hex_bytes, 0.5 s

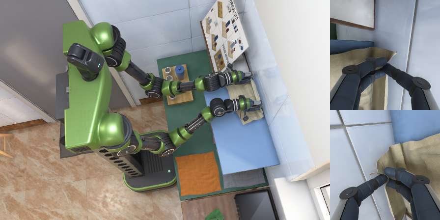R 303 1393 586, 74 65 16, -66 75 1, 0, tips 0 -4 141, 12 7 144, -12 7 144. L 274 1394 753, 71 65 26, 66 -75 8, 0, tips 0 4 141, 12 -5 144, -12 -5 144. Base. Camera 1825, -12 91 39, 99 13 0

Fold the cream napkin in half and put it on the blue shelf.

8769327CF7ED809773FFF8008008008008008008008008007B668C78581D7DD794FFB800800800800800800800800800800800800
